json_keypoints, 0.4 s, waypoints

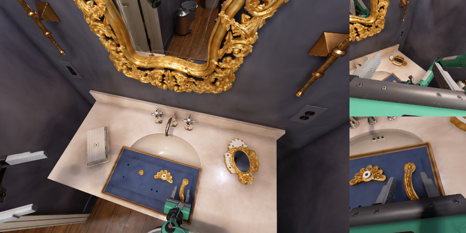R 467 -238 62, 75 -29 -60, -37 -93 -1, 53. L 479 64 594, 17 -96 -22, -97 -20 13, 110. Camera 381 -262 947, 50 1 -86, -12 -99 -8
{"right": {"points": [377.5, -203.0, 133.3, 480.8, -203.6, 62.2, 453.8, -271.6, 61.1]}, "left": {"points": [459.6, 179.7, 620.6, 416.3, 51.4, 603.1, 542.6, 77.2, 585.5]}}

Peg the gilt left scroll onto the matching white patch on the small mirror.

{"right": {"points": [392.1, -205.4, 117.1, 490.6, -218.2, 45.6, 472.5, -262.8, 44.9]}, "left": {"points": [460.0, 179.6, 620.5, 416.7, 51.4, 602.9, 543.0, 77.1, 585.5]}}
